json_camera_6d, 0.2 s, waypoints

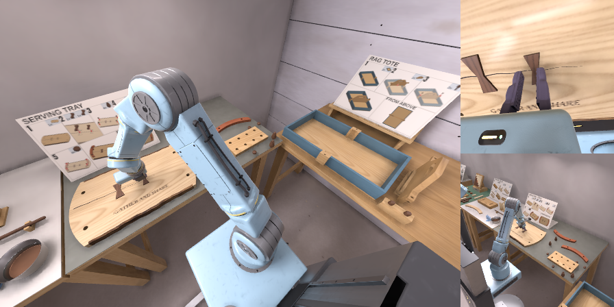R -381 97 672, -17 44 88, 82 -43 37, 23. Base. Camera 616, 0 -66 -75
{"arm": {"position": [-0.381, 0.097, 0.672], "rotation": [-0.542, -0.790, 0.288, 0.823, -0.428, 0.374], "gripper": 0.023}, "base": [0.000, 0.000, 0.000]}

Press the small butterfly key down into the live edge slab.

{"arm": {"position": [-0.390, 0.103, 0.673], "rotation": [-0.542, -0.789, 0.288, 0.822, -0.428, 0.375], "gripper": 0.023}, "base": [0.000, 0.000, 0.000]}
